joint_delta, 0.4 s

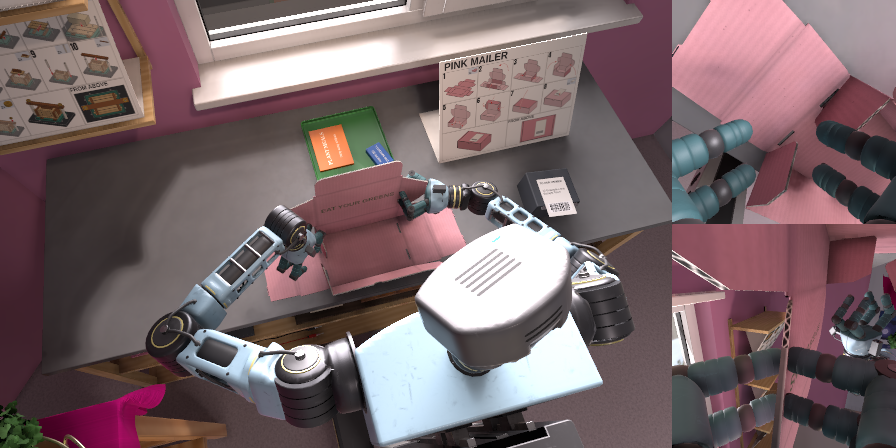R joints 19 37 -39 81 -40 48 -18, 505 -70 913, 31 95 -5, -95 30 -3, 0, tips 19 -5 107, 19 7 108, -19 5 107, -19 -8 107. L joints 48 56 -67 114 -113 81 8, 412 191 869, 2 -12 -99, 70 -71 10, 40, tips 19 28 113, 19 -28 113, -19 -28 113, -19 29 114. Torso joints 738. Base. Camera -7 205 1956, 41 -9 -91, -24 -97 -1

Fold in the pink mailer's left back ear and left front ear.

R502503497504495495503500t500510490i500482478m500486490r500515490 L540469429553401528281501t500501501i500499500m500500499r500500499
